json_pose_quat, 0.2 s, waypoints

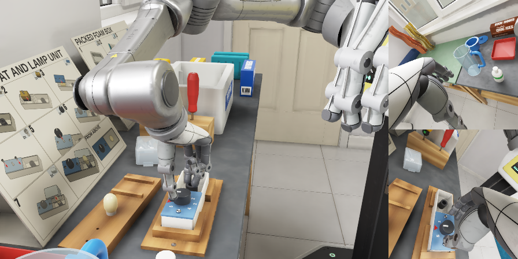R 615 -71 85, 1 0 -100, -92 -39 -1, 45, tips 14 21 134, 25 84 136, 7 80 135, -11 43 71. L 618 270 339, 0 0 -100, -100 0 0, 104, tips 9 10 133, 25 -112 135, 6 -113 135, -11 -113 131. Base. Camera 947 449 443, -52 -76 -38, -82 57 0
{"right": {"position": [0.615, -0.071, 0.085], "rotation": [0.001, -0.834, 0.552, -0.004], "gripper": 0.045, "thumb": [0.014, 0.021, 0.134], "index": [0.025, 0.084, 0.136], "middle": [0.007, 0.080, 0.135], "ring": [-0.011, 0.043, 0.071]}, "left": {"position": [0.618, 0.270, 0.339], "rotation": [0.001, 0.707, -0.707, -0.001], "gripper": 0.104, "thumb": [0.009, 0.010, 0.133], "index": [0.025, -0.112, 0.135], "middle": [0.006, -0.113, 0.135], "ring": [-0.011, -0.113, 0.131]}, "base": [0.000, 0.000, 0.000]}

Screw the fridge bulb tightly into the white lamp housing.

{"right": {"position": [0.615, -0.071, 0.095], "rotation": [0.001, -0.834, 0.552, -0.003], "gripper": 0.043, "thumb": [0.013, 0.020, 0.135], "index": [0.025, 0.081, 0.136]}, "left": {"rotation": [0.000, 0.707, -0.707, -0.001]}}
